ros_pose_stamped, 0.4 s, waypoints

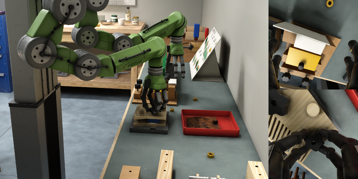R 366 33 87, 0 0 -100, 78 -62 0, 17, tips 19 -16 147, 18 17 147, -18 16 147, -18 -17 147. L 443 407 144, 0 0 -100, 32 -95 0, 126, tips 18 74 147, 18 -74 147, -18 -74 147, -18 74 147. Base. Camera 444 -1295 620, -11 94 -32, 99 12 1
right_pose: {position: {x: 0.3662, y: 0.0328, z: 0.0872}, orientation: {x: 0.901, y: 0.434, z: -0.001, w: 0.001}}
right_gripper: {position: 0.0174}
right_thumb: {thumb_x: 0.0189, thumb_y: -0.0162, thumb_z: 0.1468}
right_index: {index_x: 0.0184, index_y: 0.0173, index_z: 0.1468}
right_middle: {middle_x: -0.0184, middle_y: 0.0164, middle_z: 0.1470}
right_ring: {ring_x: -0.0184, ring_y: -0.0174, ring_z: 0.1468}
left_pose: {position: {x: 0.4429, y: 0.4066, z: 0.1441}, orientation: {x: -0.987, y: -0.163, z: -0.001, w: 0.001}}
left_gripper: {position: 0.1261}
left_thumb: {thumb_x: 0.0184, thumb_y: 0.0740, thumb_z: 0.1466}
left_index: {index_x: 0.0184, index_y: -0.0741, index_z: 0.1465}
left_middle: {middle_x: -0.0184, middle_y: -0.0741, middle_z: 0.1465}
left_ring: {ring_x: -0.0184, ring_y: 0.0741, ring_z: 0.1465}
base: {forward: 0.0000, left: 0.0000, turn_left: 0.000}

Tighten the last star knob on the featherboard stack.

right_pose: {position: {x: 0.3662, y: 0.0324, z: 0.0874}, orientation: {x: 0.955, y: 0.296, z: -0.004, w: 0.002}}
right_gripper: {position: 0.0000}
right_thumb: {thumb_x: 0.0185, thumb_y: 0.0058, thumb_z: 0.1360}
right_index: {index_x: 0.0184, index_y: -0.0127, index_z: 0.1323}
right_middle: {middle_x: -0.0184, middle_y: -0.0142, middle_z: 0.1316}
right_ring: {ring_x: -0.0184, ring_y: 0.0134, ring_z: 0.1312}
left_pose: {position: {x: 0.4428, y: 0.4068, z: 0.1440}, orientation: {x: -0.987, y: -0.163, z: -0.001, w: 0.001}}
base: {forward: 0.0003, left: 0.0000, turn_left: 0.000}
